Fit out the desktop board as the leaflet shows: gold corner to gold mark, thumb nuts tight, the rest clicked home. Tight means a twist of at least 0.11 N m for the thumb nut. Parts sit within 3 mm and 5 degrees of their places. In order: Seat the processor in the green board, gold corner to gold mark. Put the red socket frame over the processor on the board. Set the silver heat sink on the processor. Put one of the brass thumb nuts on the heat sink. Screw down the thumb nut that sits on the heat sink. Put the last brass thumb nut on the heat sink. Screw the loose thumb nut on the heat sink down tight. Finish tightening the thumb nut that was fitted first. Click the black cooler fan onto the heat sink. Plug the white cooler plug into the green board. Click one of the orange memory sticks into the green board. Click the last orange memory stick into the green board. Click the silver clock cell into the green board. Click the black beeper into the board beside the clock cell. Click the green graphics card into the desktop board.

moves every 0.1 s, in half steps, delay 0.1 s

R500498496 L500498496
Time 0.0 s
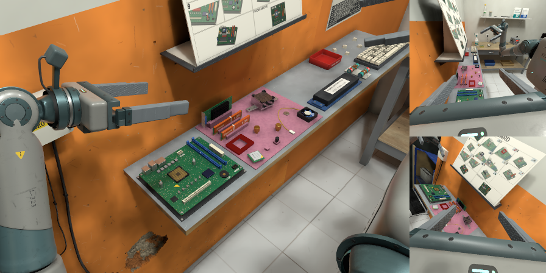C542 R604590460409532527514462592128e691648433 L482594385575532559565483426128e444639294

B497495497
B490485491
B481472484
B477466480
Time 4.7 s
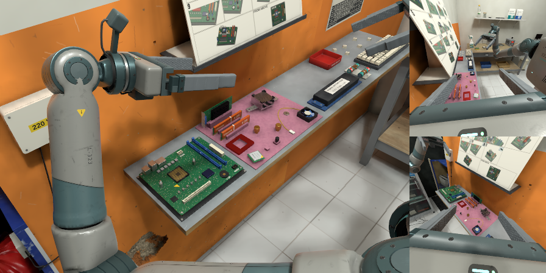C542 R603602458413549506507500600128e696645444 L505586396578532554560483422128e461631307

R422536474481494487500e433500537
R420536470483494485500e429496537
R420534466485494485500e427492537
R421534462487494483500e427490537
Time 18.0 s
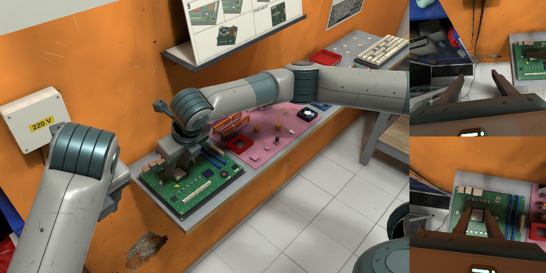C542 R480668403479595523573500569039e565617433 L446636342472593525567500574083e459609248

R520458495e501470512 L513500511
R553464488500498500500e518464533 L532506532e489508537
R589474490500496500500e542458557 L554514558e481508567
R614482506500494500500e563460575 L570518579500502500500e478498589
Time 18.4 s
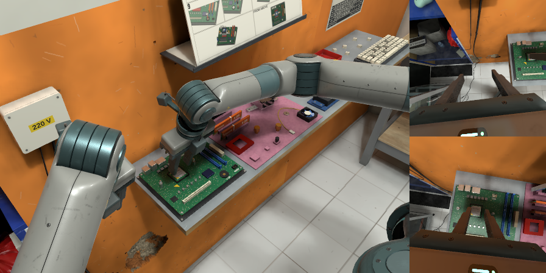C542 R485662402478595523572500569039e566613436 L449637345473593525567499574083e458610251

R624484529500492500500e580472580 L582522590e475490598
R623484549500492500500e594466585 L585524594500502500500e476484607
R620482563500492500500e604458584 L586524592500502500500e482484615
R615478569498492498500e610460580 L584524592e487482617
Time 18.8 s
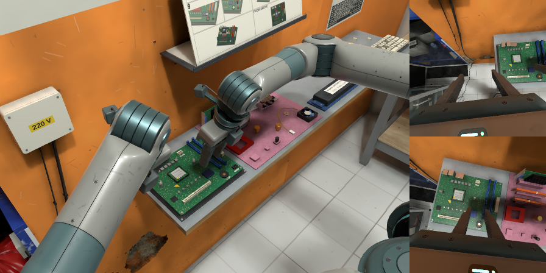C542 R506660408476594523569500572039e579607450 L462641361473593525568500574083e453609267

R617478571498492498500 L584524592500504500500e492480616
R615478573500492498500 L584524592e497480618
R615478573500494500500 L585524594e505490625
R613480572500494500500 L583524594500502500500e511484625
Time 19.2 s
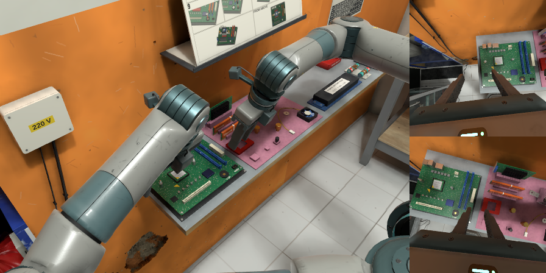C542 R525656420475594521565500576039e600601464 L477646378473593525569500573083e451605289

R613480572500494498500 L586526592e519490626
R613478572500492498500 L584524592500502500500
R613478572502492500500 L586524592e535498625
R613478572502492500500 L584524592502502498500e540490617
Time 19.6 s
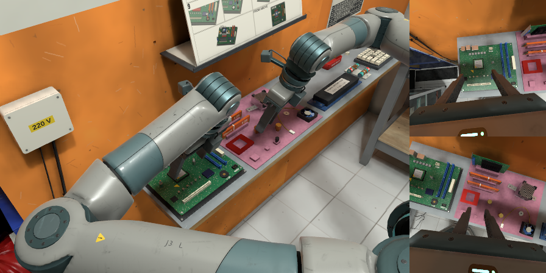C542 R545652434474594520562500578039e625599472 L491651395473593525569501572083e454603312

R611478572500494500500 L584524592502504500500e544494611
R611478572500494500500 L582524592e552508610
R611480570500492500500e658496483 L582524592e560514609
R611480570502492500500 L582526592500502498500
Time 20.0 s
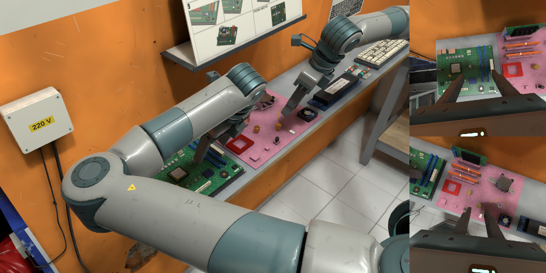C542 R562649445473594519559501581039e654596474 L504655410473593526570501571083e462602333

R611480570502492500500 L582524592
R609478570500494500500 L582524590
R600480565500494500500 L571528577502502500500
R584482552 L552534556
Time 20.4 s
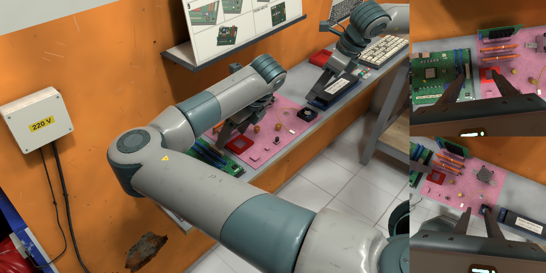C542 R584646460471594518554501584039e682595468 L520660429474593525571501571083e474605351

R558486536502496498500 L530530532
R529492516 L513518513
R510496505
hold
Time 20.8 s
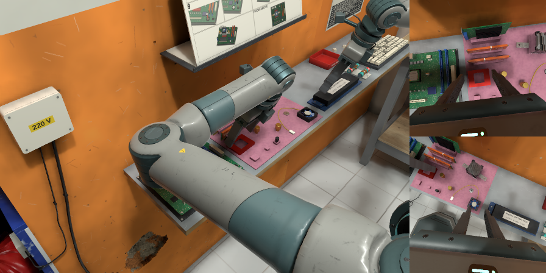C542 R594644467471594518552500585039e697593461 L525665435474593526571500570083e481608359

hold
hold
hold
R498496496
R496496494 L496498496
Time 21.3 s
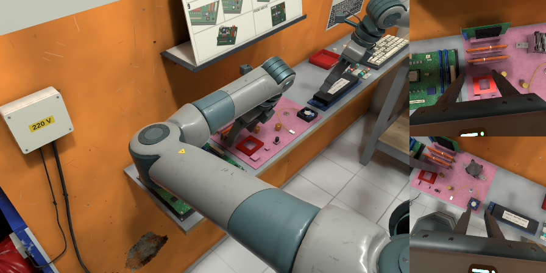C542 R594644467471594518553500585039e697593461 L526665435474593526571500570083e481608359

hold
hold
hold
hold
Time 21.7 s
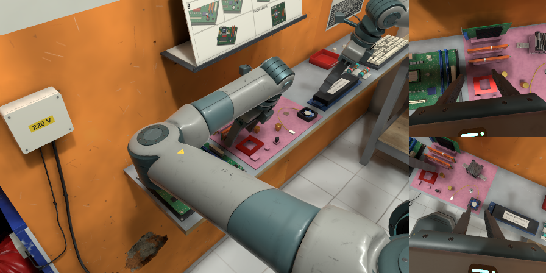C542 R594644467471594518553500585039e697593461 L525665435474593526571500570083e481608358

L519490491
L535486488500498500500
L543492487
L537504491
L521508493
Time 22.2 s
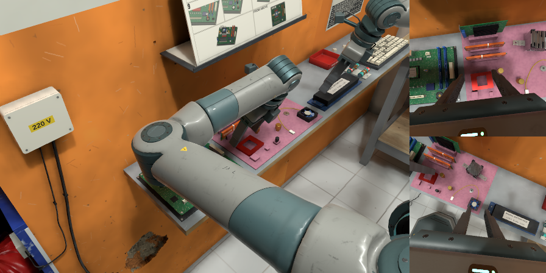C542 R594644467471594518553500585039e697593461 L530664434474593526571500570083e483608361

L510504495500500498500
R498498496 L502500496
hold
hold
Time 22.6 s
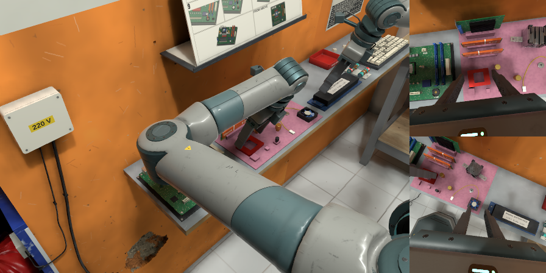C542 R594644467471594518553500585039e696593461 L532665433475593526571500571083e484609362

L500508500500498500500
L500520502
L500528502
L500526500
